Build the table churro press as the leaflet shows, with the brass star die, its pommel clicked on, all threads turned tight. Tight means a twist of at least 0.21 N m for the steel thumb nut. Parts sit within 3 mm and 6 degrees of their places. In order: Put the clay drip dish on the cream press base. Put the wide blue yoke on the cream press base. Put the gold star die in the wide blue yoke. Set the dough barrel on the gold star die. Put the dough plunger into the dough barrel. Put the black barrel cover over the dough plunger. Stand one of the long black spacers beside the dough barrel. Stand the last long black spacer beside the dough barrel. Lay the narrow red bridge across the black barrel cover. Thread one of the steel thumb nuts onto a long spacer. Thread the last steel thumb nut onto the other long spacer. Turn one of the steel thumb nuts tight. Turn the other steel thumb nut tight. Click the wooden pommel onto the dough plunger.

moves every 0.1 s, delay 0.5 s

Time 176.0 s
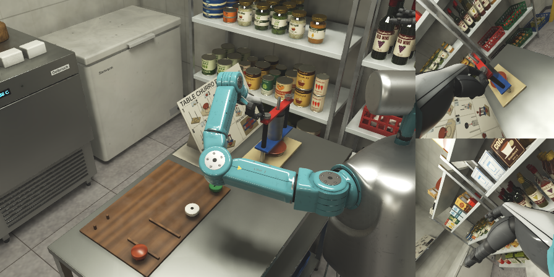C536 R665611580419497559559502581096t515488623i521606624m504606625e712678552 L539690536500600500433500426000t533422595i528398624m506459564e508675459

L509498504i504486495
L510498503
L510498501i505490496e501497502
L510499500e500497500
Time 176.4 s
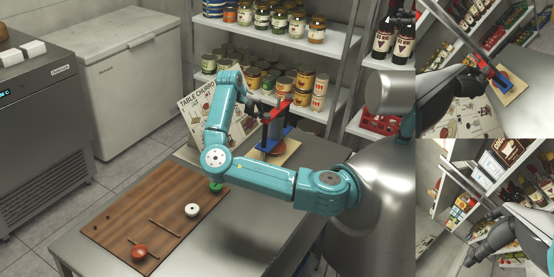C536 R664611580419497559559502581096t515488623i521606624m504606625e712678552 L538690538500600500434500425000t533422595i526398624m506459564e508675461

L508500498i505498499
L506500498i504501500
L505500497i503503501
L504500496i502504501
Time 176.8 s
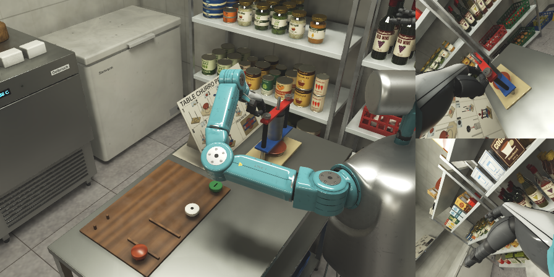C536 R665611580419497559559502581096t515488623i521606624m504606625e712678552 L541690540500600500434500425000t533422595i526385619m506459564e509675463

L503500495i500506502
L502500495i499507503
L501500494
L500500494i498507503
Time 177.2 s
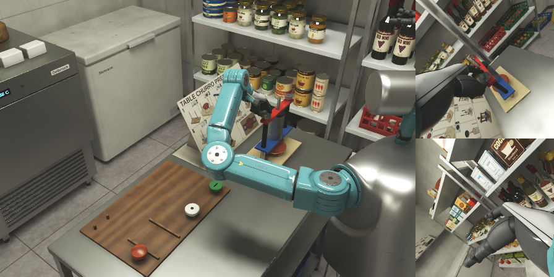C536 R665611580419497559559502581096t515488623i521606624m504606625e712678552 L544690540500600500434500425000t533422595i531381617m506459564e509674463

L499500494i498507503
L497500494i497508504
L496501494i497508504
L494501495i496509504
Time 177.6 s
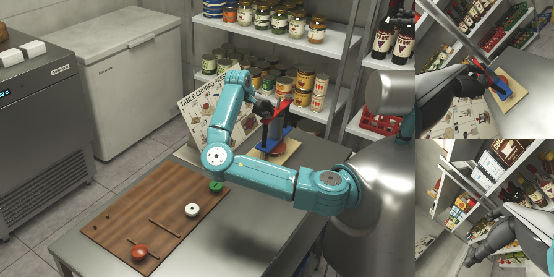C536 R665611580419497559559502581096t515488623i521606624m504606625e712678552 L545690538500600500433500425000t533422595i532384618m506459564e509674461

L493501496
L492501497i495508503
L491501499i495508503
L491501501i495506502
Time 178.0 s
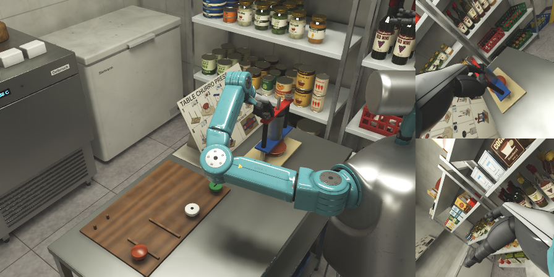C536 R665611580419497559559502581096t515488623i521606624m504606625e712678552 L545689535500600500433500426000t533422595i532385619m506459564e508674460

L491501502
L491502503
L491502505i494501501
L493502506
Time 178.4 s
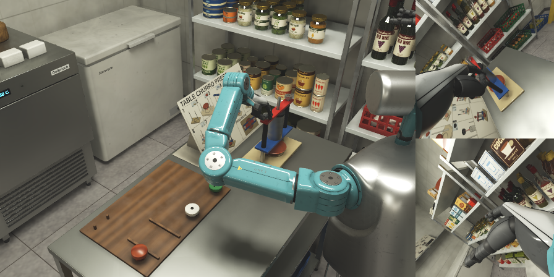C536 R665611580419497559559502581096t515488623i521606624m504606625e712678552 L544689533500600500432500426000t533422595i532391622m506459564e507675458

L495501507i494499500
L498500506i497494498
L499500505i498493497
L499500504i499491497
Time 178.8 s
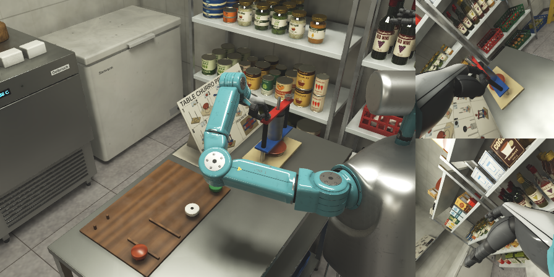C536 R665611580419497559559502581096t515488623i521606624m504606625e712678552 L541689533500600501432501427000t533422595i531397623m506459564e507675457

Li500491497
Li500493498
Li500492498
Li501492497
